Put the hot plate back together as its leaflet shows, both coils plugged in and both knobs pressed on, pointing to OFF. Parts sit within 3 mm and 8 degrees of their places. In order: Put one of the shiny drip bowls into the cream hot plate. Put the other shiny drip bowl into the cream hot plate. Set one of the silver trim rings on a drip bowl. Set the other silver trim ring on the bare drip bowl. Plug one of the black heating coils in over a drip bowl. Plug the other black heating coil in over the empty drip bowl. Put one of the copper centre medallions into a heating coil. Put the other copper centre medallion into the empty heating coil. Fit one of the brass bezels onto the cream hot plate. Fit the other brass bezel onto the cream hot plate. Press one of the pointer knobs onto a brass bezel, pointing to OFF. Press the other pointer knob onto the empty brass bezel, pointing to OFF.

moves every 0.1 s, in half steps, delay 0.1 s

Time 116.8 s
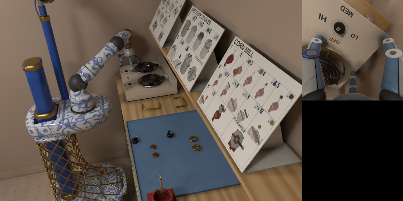C531 R443737774500600500481500598142t500418647i571541647m430543647e433662695

R502500499
Rm499498500
Rm499497500
hold
Rm498497499
R502498496m498496499
R504498495
Rm498496500
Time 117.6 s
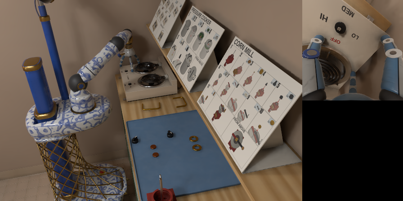C531 R443737774500600500481500598142t500418647i571541647m430542646e433662695

hold
Rm498495501
hold
Rm498494501
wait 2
R504500495m497493500
R504500492
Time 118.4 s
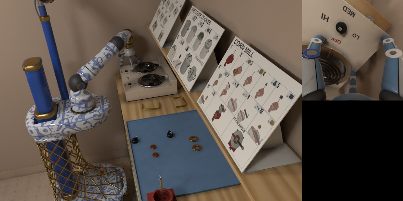C531 R443737774500600500481500598142t500418647i571541647m430543647e433662694

hold
Rm497492501
Rm497491501
Rm498490501
hold
Rm497489501
hold
R505500494
R506500491m497488500
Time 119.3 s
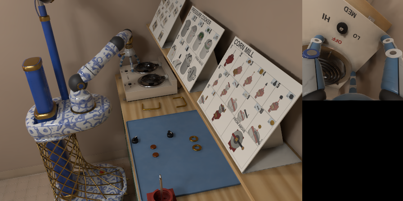C531 R443736773500600500480500598142t500418647i571541647m429543647e433662694

hold
Rm497487500
hold
R505500494m497486501
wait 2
R508500490m497485501
R509500489
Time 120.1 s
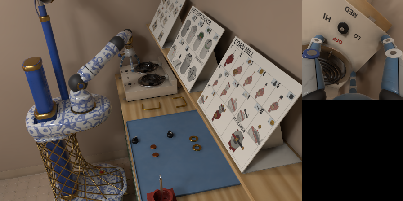C531 R443736773500600500479500598142t500418647i571541647m429543646e433662693

Rm496484501
hold
Rm496483502
hold
Rm496482501
Rm496481501
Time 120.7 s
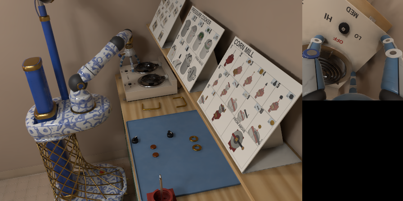C531 R444736773500600501478499598142t500418647i571541647m430543647e433661693

R507502493
R500498500
R496492508m496480500
R496480508m496482500
R499468503
